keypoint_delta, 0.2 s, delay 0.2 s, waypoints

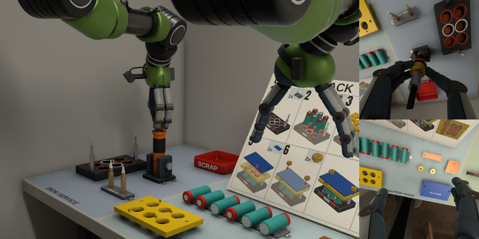R 193 176 725, 2 100 4, 87 0 -50, 126, tips 0 -75 146, 12 74 147, -12 74 147. L -48 234 1132, 4 100 -9, -34 10 93, 18, tips 0 18 143, 12 -18 146, -12 -18 146. Base. Camera 1178, 0 20 98, 100 -1 0

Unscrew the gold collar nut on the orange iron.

R500500499500500501500500501 L493499491503499486522502547t500468482i500526488m500527488 B500500500
